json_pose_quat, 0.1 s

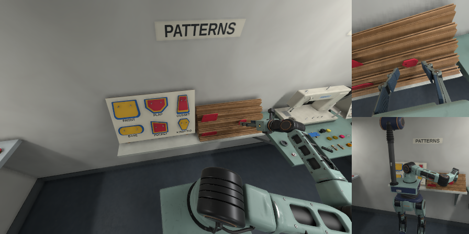R 423 -470 131, 69 0 -72, 0 -100 0, 73. Base. Head -10 48. Camera -2 121 772, 66 -12 -74, -18 -98 0
{"arm": {"position": [0.423, -0.470, 0.131], "rotation": [0.001, 0.928, -0.001, 0.371], "gripper": 0.073}, "base": [0.000, 0.000, 0.000], "head": [-0.176, 0.837]}

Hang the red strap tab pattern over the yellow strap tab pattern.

{"arm": {"position": [0.427, -0.470, 0.128], "rotation": [0.003, 0.928, -0.002, 0.372]}}
